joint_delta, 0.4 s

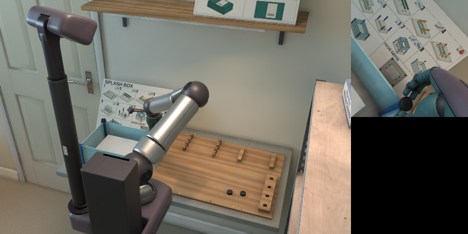R joints 22 63 57 96 -105 34 70, 618 192 151, 3 1 -100, 94 34 3, 26, tips 15 26 124, 24 68 125, 6 68 125, -10 43 57, -22 41 53. Torso joints 787. Base. Camera -816 -474 1202, 80 30 -53, 35 -94 -1

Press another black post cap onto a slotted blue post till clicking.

R502494503500511501492501t500499500i500500500m500500500r500497509l501498504
